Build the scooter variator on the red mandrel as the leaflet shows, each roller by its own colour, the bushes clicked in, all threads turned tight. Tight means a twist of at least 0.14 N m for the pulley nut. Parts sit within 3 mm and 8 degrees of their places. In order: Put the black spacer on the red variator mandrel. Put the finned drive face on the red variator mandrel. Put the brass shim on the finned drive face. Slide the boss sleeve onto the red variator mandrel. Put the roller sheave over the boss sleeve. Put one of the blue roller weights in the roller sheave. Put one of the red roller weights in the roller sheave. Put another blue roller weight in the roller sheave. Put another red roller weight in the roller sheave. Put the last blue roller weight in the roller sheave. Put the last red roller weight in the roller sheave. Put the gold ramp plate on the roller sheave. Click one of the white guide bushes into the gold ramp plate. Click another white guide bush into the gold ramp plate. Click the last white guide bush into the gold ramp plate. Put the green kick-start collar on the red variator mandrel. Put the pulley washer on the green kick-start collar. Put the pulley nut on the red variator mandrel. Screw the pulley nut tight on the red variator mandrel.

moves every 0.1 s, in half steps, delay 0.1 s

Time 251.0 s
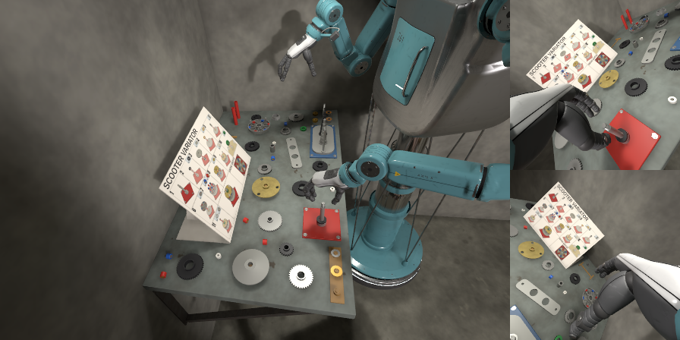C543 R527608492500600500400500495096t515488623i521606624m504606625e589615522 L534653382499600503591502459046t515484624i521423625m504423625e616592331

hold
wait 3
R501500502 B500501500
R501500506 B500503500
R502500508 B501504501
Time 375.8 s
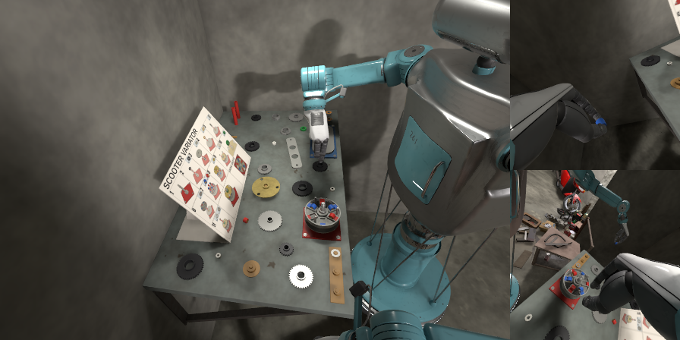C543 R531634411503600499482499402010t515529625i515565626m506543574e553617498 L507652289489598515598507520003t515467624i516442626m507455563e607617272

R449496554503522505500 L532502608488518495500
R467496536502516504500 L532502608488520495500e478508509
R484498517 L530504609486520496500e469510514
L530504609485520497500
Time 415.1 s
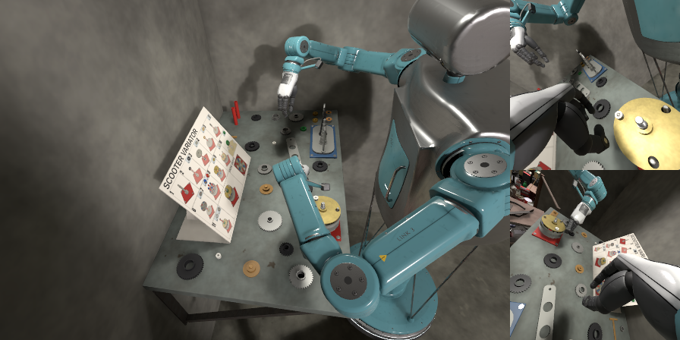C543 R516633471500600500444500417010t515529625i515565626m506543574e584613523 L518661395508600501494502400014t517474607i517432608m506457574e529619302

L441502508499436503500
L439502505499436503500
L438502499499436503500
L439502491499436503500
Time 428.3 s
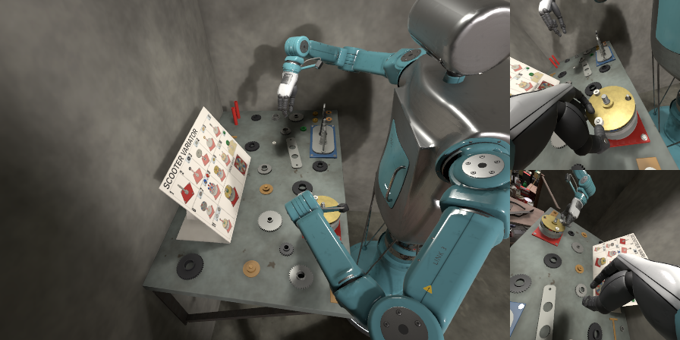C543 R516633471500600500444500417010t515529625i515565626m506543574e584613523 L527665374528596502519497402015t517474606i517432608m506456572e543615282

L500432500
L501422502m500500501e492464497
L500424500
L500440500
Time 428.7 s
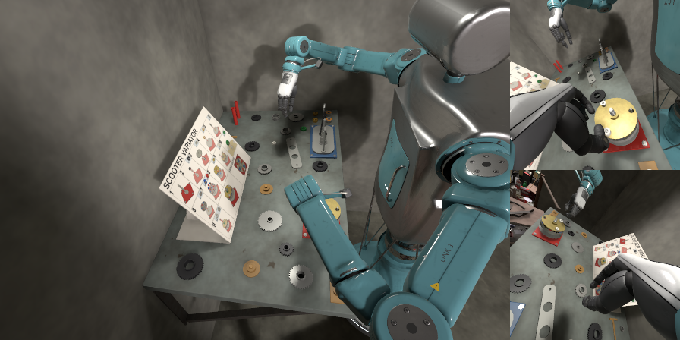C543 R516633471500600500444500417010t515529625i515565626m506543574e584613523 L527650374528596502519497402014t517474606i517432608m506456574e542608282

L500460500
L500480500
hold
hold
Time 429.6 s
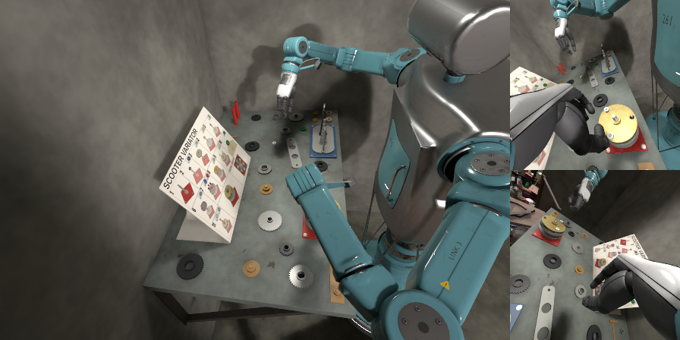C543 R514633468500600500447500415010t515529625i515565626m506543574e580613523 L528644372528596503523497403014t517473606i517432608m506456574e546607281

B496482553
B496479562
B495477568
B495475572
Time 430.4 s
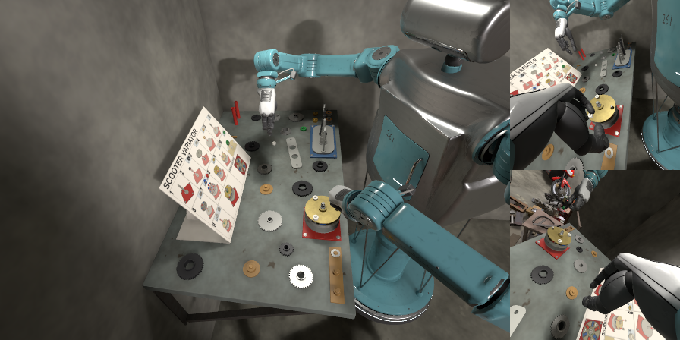C543 R497633441500600500484500401010t515529625i515565626m506543574e538613517 L548644358524596514558497419014t517473606i517432608m506456574e599607280

B497486543
B498490530
B499495515
hold
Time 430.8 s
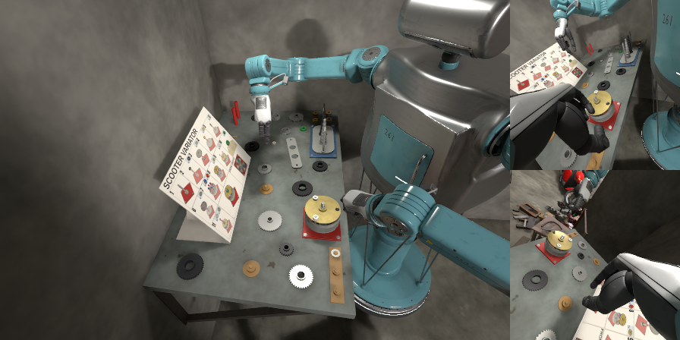C543 R495633434500600500493500400010t515529625i515565626m506543574e528613513 L553644355523596516566497425014t517473606i517432608m506456574e612607283

hold
hold
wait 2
Rt500495501i500507501
Rt499482502i499521502
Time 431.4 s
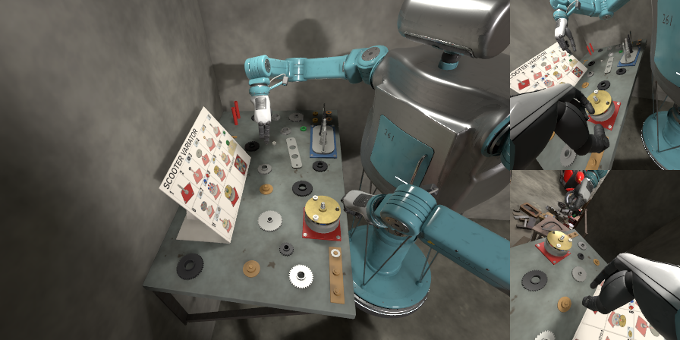C543 R495633434500600500493500400010t515529625i515565626m506543574e528613513 L553644355523596516566497425014t517473606i517432608m506456574e611607283

Rt500468500i500533499
Rt500465497i500532496
Rt501475496i501521496
hold
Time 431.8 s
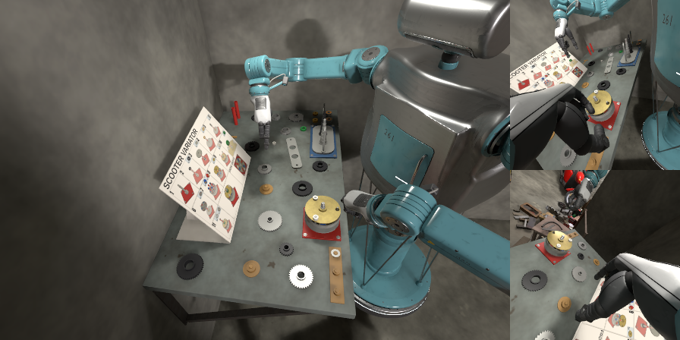C543 R495633434500600500493500400061t515496625i515600625m506543574e528613513 L553644355523596516566497425014t517473606i517432608m506456574e611607283

hold
hold
hold
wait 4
R499510503500496500500t500512502i500495502 L503500485497498504500
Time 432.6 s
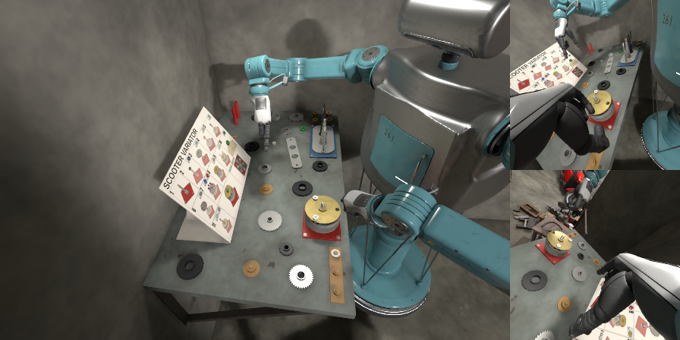C543 R495633434500600500493500400072t515488623i515606624m506543574e528613513 L553644355523596516566497425014t517473606i517432608m506456574e611607283

R497524508500492500500t500516501i500489502 L508502464494496510500
R495542516500486500500t500516497i500489502 L513504439488496515500
R495552525500480500500t500513491i500488498 L517504421485494519500
R497556542500478500500t501513483i500490492 L518506414484492522500
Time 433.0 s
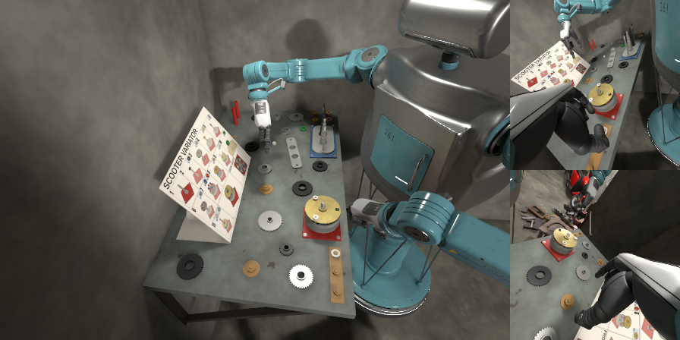C543 R494640437500600500503500400046t516507621i515592626m506543574e530615515 L555645343513599510568498427014t517473606i517432608m506456574e623604281

R501552558500480500500i500490487 L520508417484492522500
R504544572500484500500t501510491i501489485 L515510438486494516500
R505538579500486500500t500510497i501490490 L509512461491496509500
R506532580500488500500t500507499i501490495 L502510483
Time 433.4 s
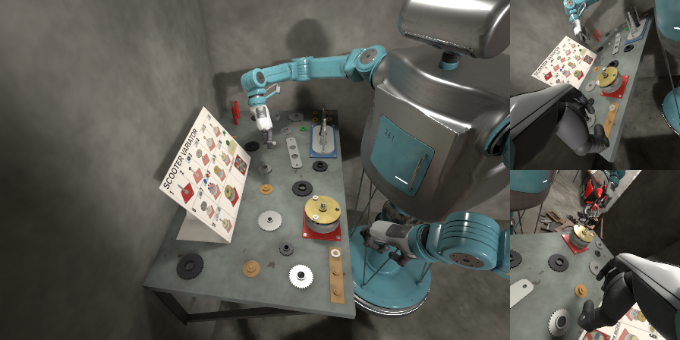C543 R495650451500600499516500401025t517520607i516577609m506543574e537615523 L558647330500600501572500430014t517473606i517432608m506456574e638601281

R509528581502490499500t500503499i501491498 L499506494498500501500
R510526583502492499500i501494499
R510526583500492500500i500496500 L500500500
R509528581500492500500
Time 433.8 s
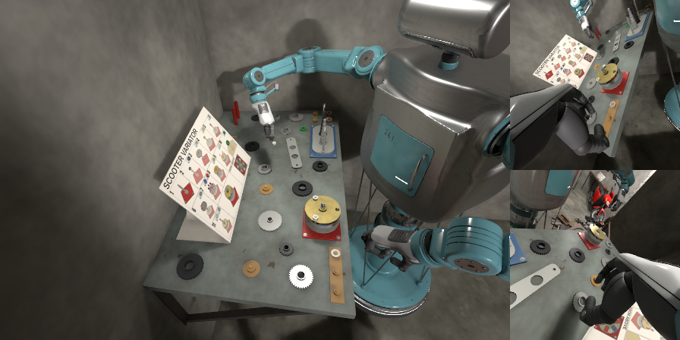C543 R496656468500600500522500402017t517523606i517568608m506543574e546609531 L558648329500600500572500430014t517473606i517432608m506456574e638601281

R508530579500492500500t500503500i500499500
R509538577502492499500t500501500i500498499m500500499
R509546572503492501500i500500499m500501500
R508556563501492502500i500499500m500501500
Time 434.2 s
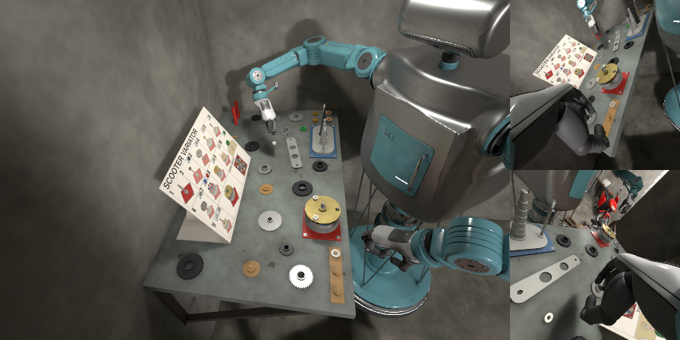C543 R498664485500600500528500404015t517525606i517567607m506543574e551603535 L558648329500600500572500430014t517473606i517432608m506456574e638601281

R507562553500494500500t500503499i500497499m500500499
R505562536t500501500i500499500m500500501
R503556519502498499500i500501500m500500501
R500542509t500500501m500500501
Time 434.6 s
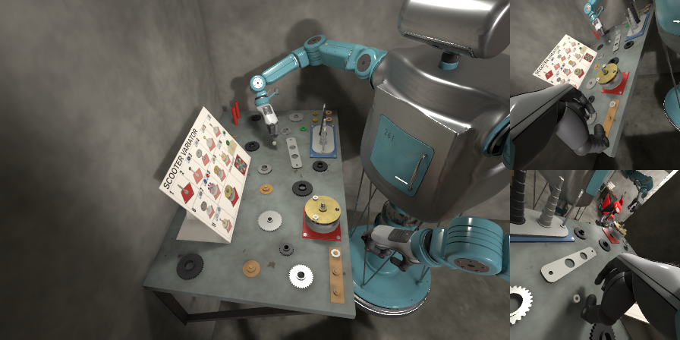C543 R499676493500600500531500405014t517526606i517566607m506544574e551605535 L558648329500600500572500430014t517473606i517432608m506456574e638601281

R499528503
R500514500
hold
hold
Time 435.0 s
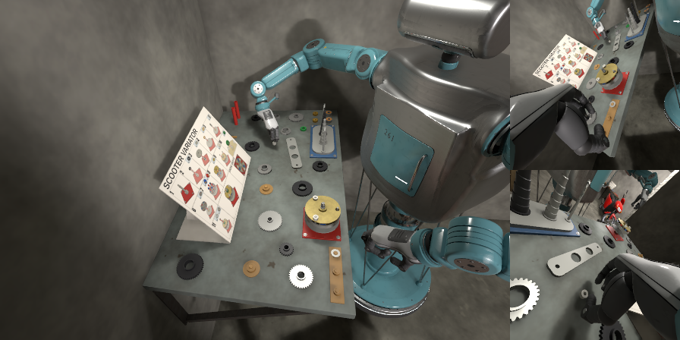C543 R499680493500600500531500405014t517526607i517567607m506544574e551607534 L558648329500600500572500430014t517473606i517432608m506456574e638601281

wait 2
R502508499
R503518501
R503526501
R501528502
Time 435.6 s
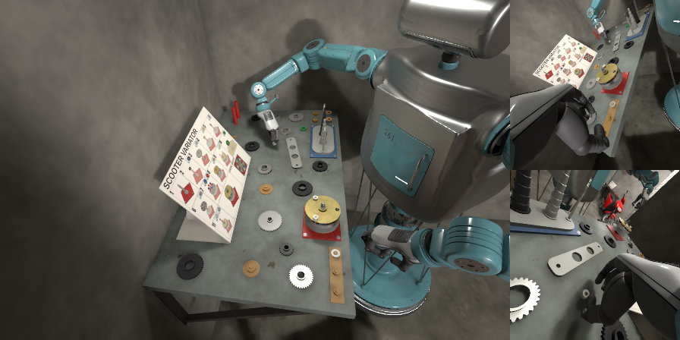C543 R500682493500600500531500405014t517526607i517567607m506544574e551609534 L558648329500600500572500430014t517473606i517432608m506456574e638601281

R501526502
R500520500
hold
R500504500
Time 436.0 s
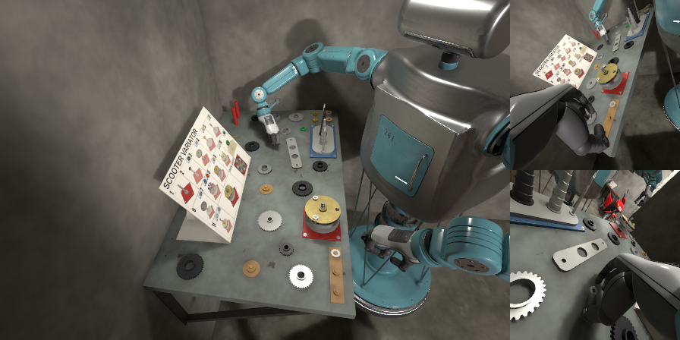C543 R500687493500600500531500405014t517526607i517567607m506544574e550611533 L558648329500600500572500430014t517473606i517432608m506456574e638601281

hold
R500500500
Rt501503500i500498500
Rt501505500i501496501
Ri501495501
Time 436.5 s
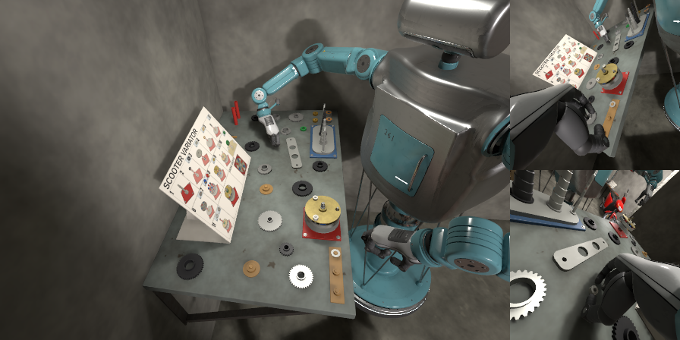C543 R500687493500600500531500405011t517529607i518566608m506544574e550611533 L558648329500600500572500430014t517473606i517432608m506456574e638601281

Rt500503500i500495500
Ri500494500
Rt500502500i500495500
Rt500502500i501495500
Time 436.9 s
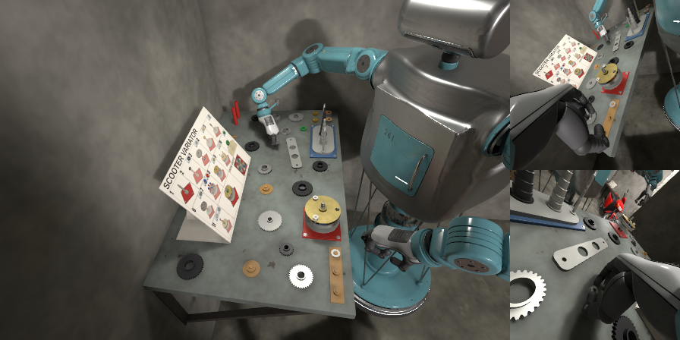C543 R500687493500600500531500405005t517532607i518559608m506544574e550611533 L558648329500600500572500430014t517473606i517432608m506456574e638601281

Rt500499499i500499499
Rt501503498i501496497m500500499
Rt501506496i501493495m500500497
Rt501505498i501495498
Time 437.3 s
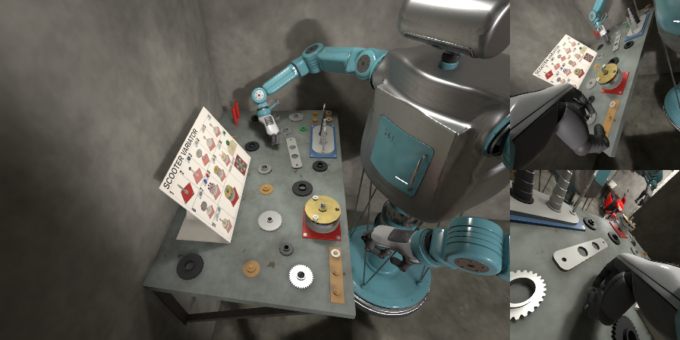C543 R500687493500600500531500405004t518532606i518559608m506544573e550611533 L558648329500600500572500430014t517473606i517432608m506456574e638601281

Rt500504498m500500497
Ri501494497m500500497
Rt500505497i501493496m500500497
hold
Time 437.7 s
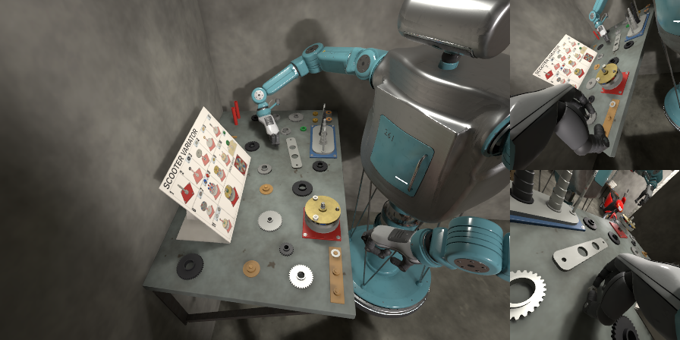C543 R500687493500600500531500405003t518533606i518559608m506544569e550611533 L558648329500600500572500430014t517473606i517432608m506456574e638601281

R500500500t500506497i502492496m500500497
R500488500i502491495m500500497
R501474497t500507496m500500497
R504462486t500510495i502488494m500501498
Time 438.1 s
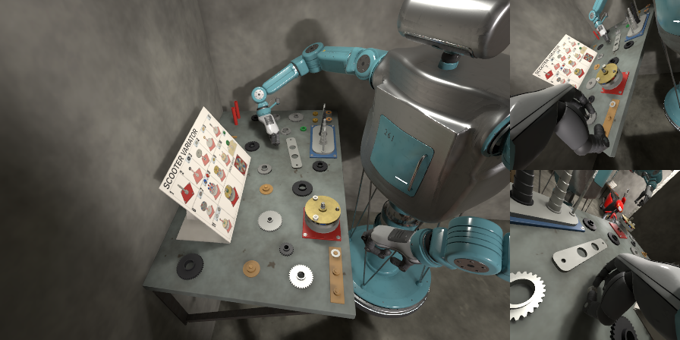C543 R500685493500600500531500405003t518533606i519559608m506544566e551610534 L558648329500600500572500430014t517473606i517432608m506456574e638601281

R512456471
R522458443500502500500m500501498
R531462421500504500500
R537468406
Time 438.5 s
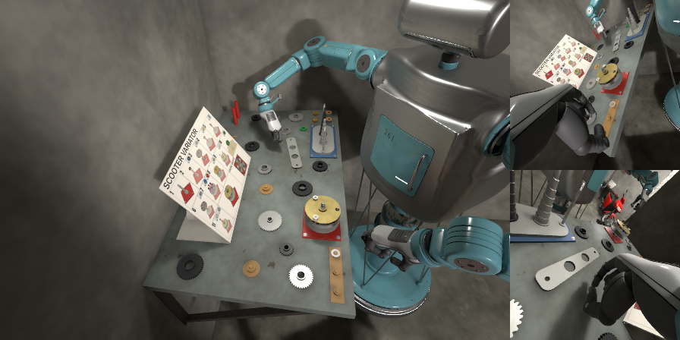C543 R504676482500600501530501405003t518533607i521558609m506545563e552605535 L558648329500600500572500430014t517473606i517432608m506456574e638601281

R538474401497502499500
R538480401497504499500
R538482401e481524485
R540482400500504500500
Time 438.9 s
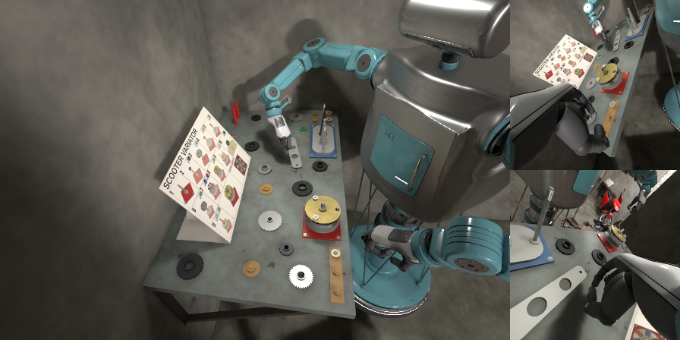C543 R512671461500600500528500404003t518533607i521558609m506545563e550608534 L558648329500600500572500430014t517473606i517432608m506456574e638601281

R539484398
R538484401499504498500
R538484401t502511494
R540484400499504498500
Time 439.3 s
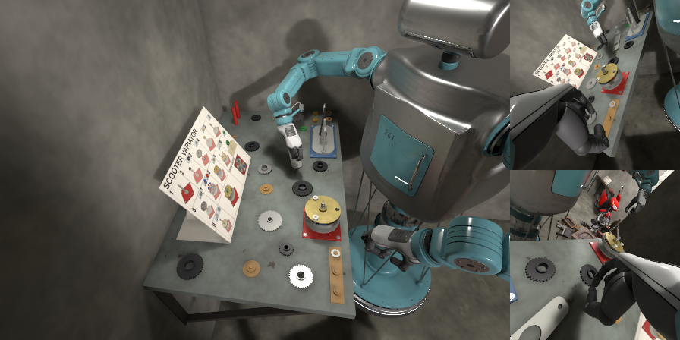C543 R520668440500600500526500403003t518533607i521558609m506545563e543618526 L558648329500600500572500430014t517473606i517432608m506456574e638601281

R540484400498504501500
R538482401498504501500
R538482401
R540484400500504500500
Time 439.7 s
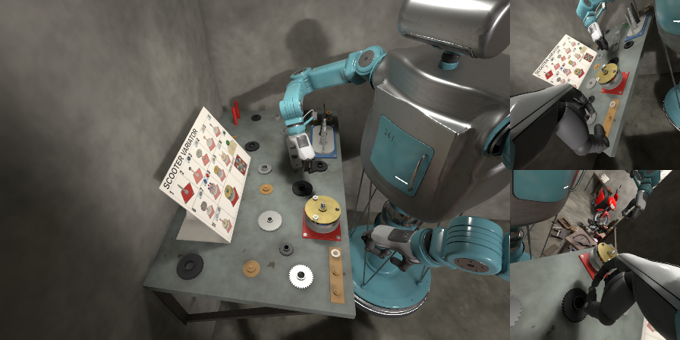C543 R529665419500600500523500403003t518533607i521558609m506545563e533630511 L558648329500600500572500430014t517473606i517432608m506456574e638601281

R539484398500504500500
R540482400
R538484401499504498500
R538486401
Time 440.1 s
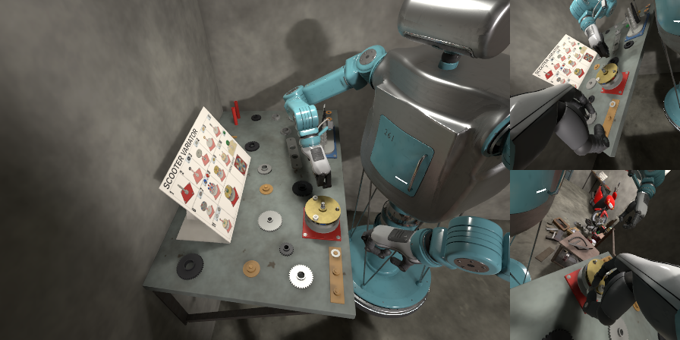C543 R537661398500600501521500402003t518533607i521558609m506545563e526637488 L558648329500600500572500430014t517473606i517432608m506456574e638601281

R537490404498504501500
R532496420
R525504440
R513514468
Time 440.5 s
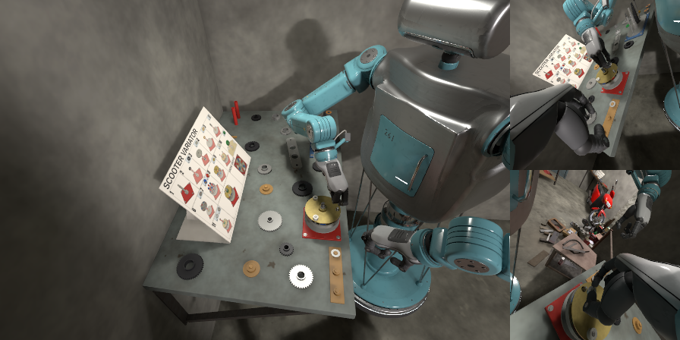C543 R544660381500600500519500402003t518533607i521558609m506545563e524639469 L558648329500600500572500430014t517473606i517432608m506456574e638601281

R504520491
hold
R501506502
hold
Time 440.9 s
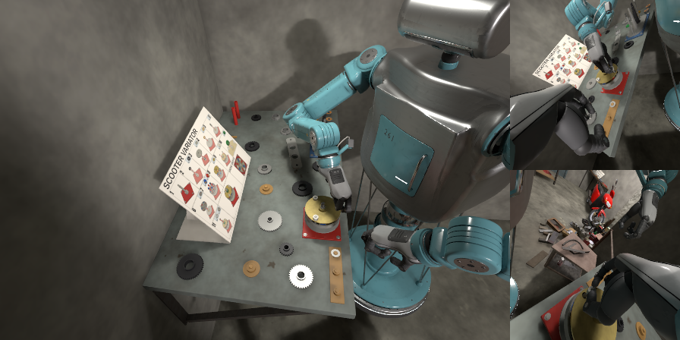C543 R544663380500600500519500402003t518533607i521558609m506545563e525640468 L558648329500600500572500430014t517473606i517432608m506456574e638601281

hold
hold
R497500499502500495500
R497500499502502487500
R497500499502502478500
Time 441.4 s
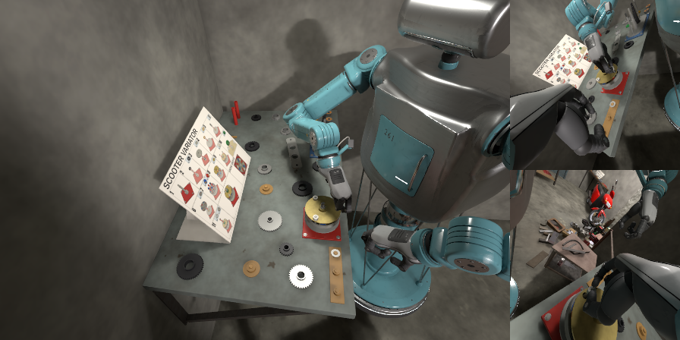C543 R544663380502600501519500402003t518533607i521558609m506545563e525640468 L558648329500600500572500430014t517473606i517432608m506456574e638601281

R496500502501500472500
R496502502502500470500
R496502502503500471500
R498506501503500480500
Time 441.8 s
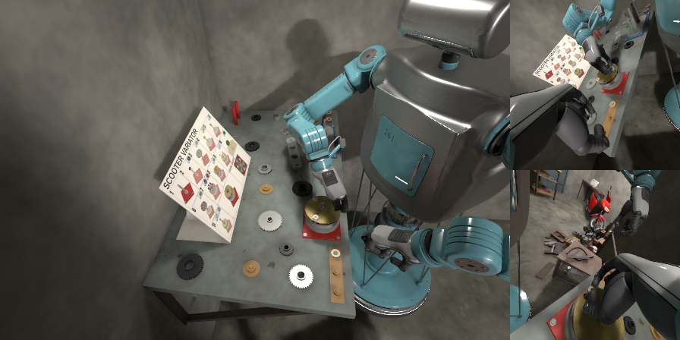C543 R545663380522598502518498402003t518533607i521558609m506545563e526642469 L558648329500600500572500430014t517473606i517432608m506456574e638601281

R498508501501500488500
R500510500
R500514500t503511494i500488493
R500516500
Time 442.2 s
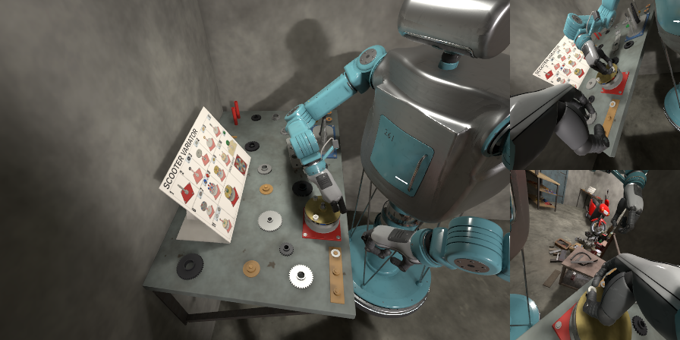C543 R545665380529596503518497402003t518533607i520558609m506545563e527643470 L558648329500600500572500430014t517473606i517432608m506456574e638601281

R500514500
hold
Rt501510495i502491495
Rt500506496i501494496m500500499
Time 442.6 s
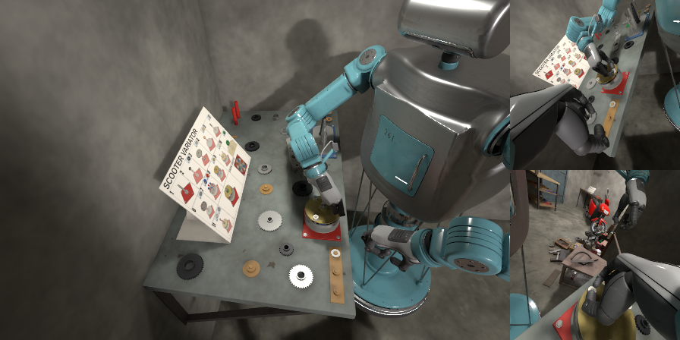C543 R545667380529596503518497402004t520533607i518558609m506545563e527643470 L558648329500600500572500430014t517473606i517432608m506456574e638601281

Rt500505497i501495497
R500502500t500506496i501493496
R500508500t500510494i502490494m500500501
R500514500t500512494i502488493
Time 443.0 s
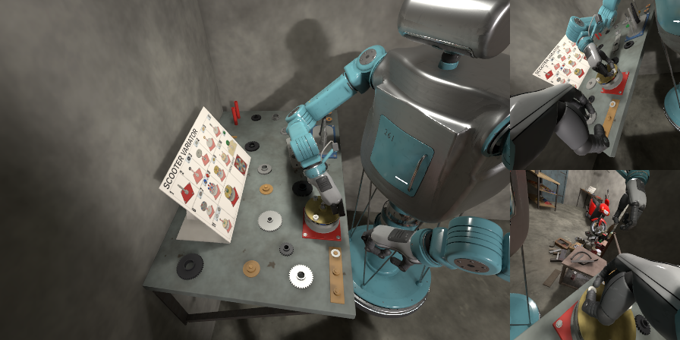C543 R545667380529596503518497402004t520533607i518558609m506545562e528644470 L558648329500600500572500430014t517473606i517432608m506456574e638601281

R500518500
R500522500t501515492i503485491 L500500500
R501528502t501517490i504483489
R501530502t501520488i504481488m500500499
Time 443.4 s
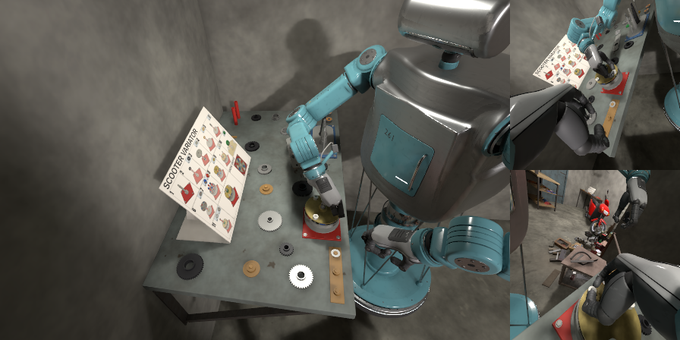C543 R544669380529596502518496402004t520533607i518558608m506545563e528644470 L558648329500600500572500430014t517473606i517432608m506456574e638601281

R502530504t501522487i505479486
Rt501524485i505477484
Ri505476484
hold
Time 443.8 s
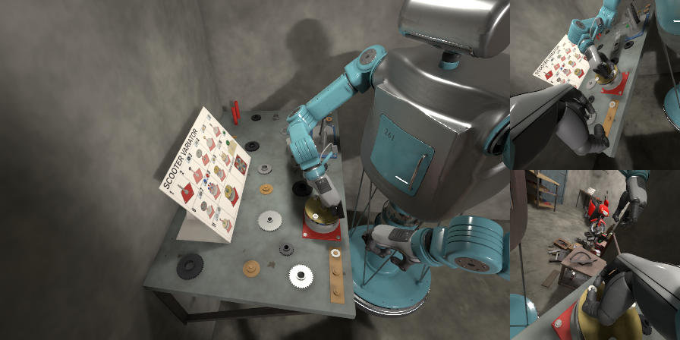C543 R544669380529596501518496402004t520533606i518559607m506545562e528644470 L558648329500600500572500430014t517473606i517432608m506456574e638601281

hold
R502518504
R502508504
R504500503
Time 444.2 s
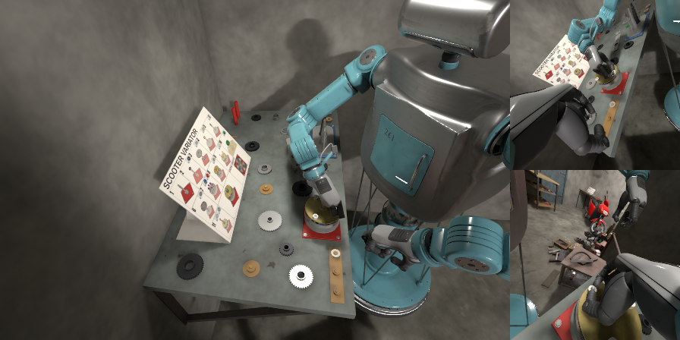C543 R544669380529596502518497402004t519533606i519559608m506545562e528644470 L558648329500600500572500430014t517473606i517432608m506456574e638601281

R504492503t502525484i505476483
R501492502
hold
Rt503525482
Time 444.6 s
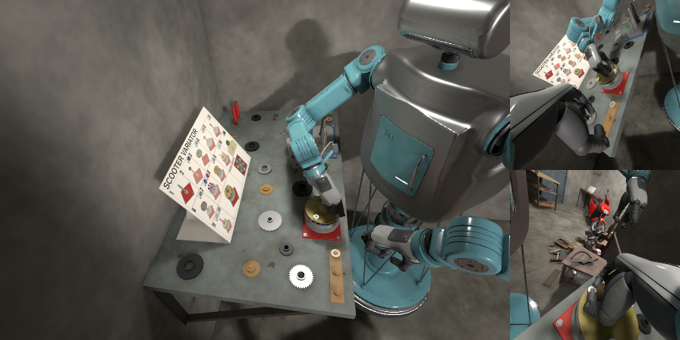C543 R544668380529596503518497402003t518533608i519558609m506545562e528644470 L558648329500600500572500430014t517473606i517432608m506456574e638601281

hold
hold
Rt502520487i504481487
R500502500t501507496i501493496
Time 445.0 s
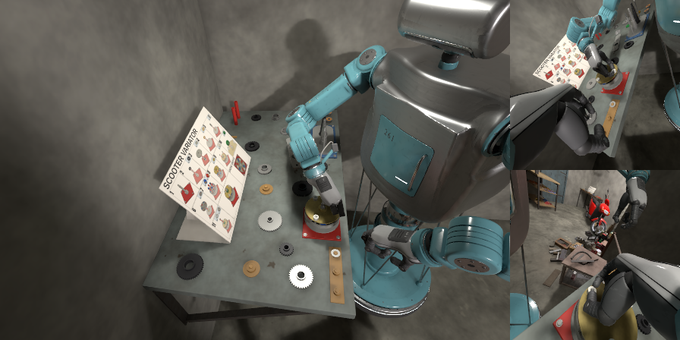C543 R544668380529596503518497402003t518533608i519558609m506545562e528644470 L558648329500600500572500430014t517473606i517432608m506456574e638601281

Rt500499500i500501500
R500500500t500498500
Rt500497500i500502500
Rt500497500i500503500
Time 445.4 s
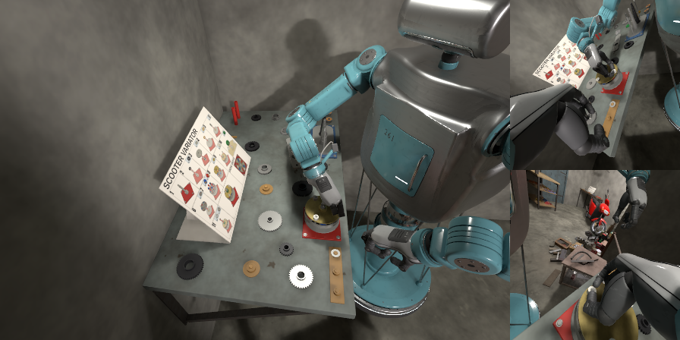C543 R544668380529596503518497402005t518532607i518559609m506545562e528644470 L558648329500600500572500430014t517473606i517432608m506456574e638601281

Rt500495500i499508500m500499502
Rt499494500i499508499m500499506
Rt499497499m500498507
Rm500499507
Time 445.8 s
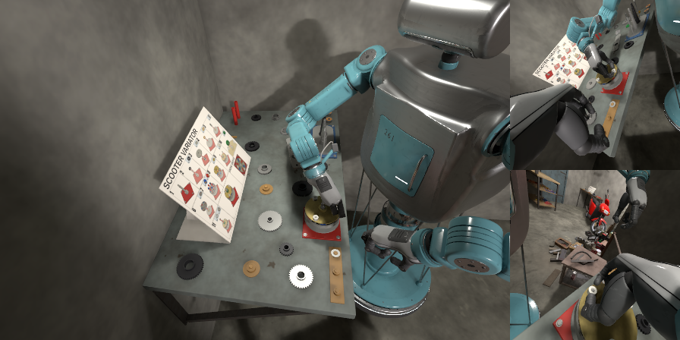C543 R544668380529596503518497402014t517526607i518566608m506544566e528644470 L558648329500600500572500430014t517473606i517432608m506456574e638601281

R500496500m500500506
R500482500
R500464500
R500440500m500500501
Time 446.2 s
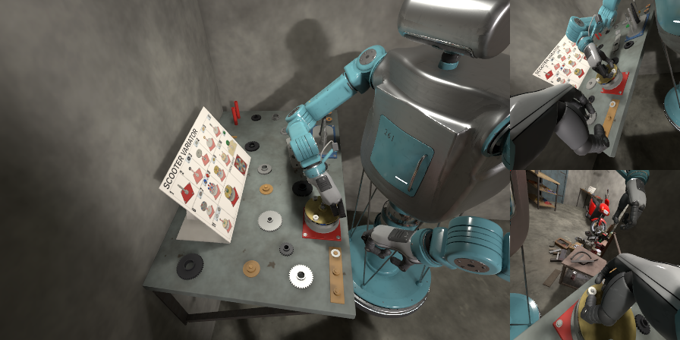C543 R544665380529596503518497402015t517526606i517568608m506543573e526642469 L558648329500600500572500430014t517473606i517432608m506456574e638601281

R502420499m500500501
R502404499
R500398500e467444476
R500402500
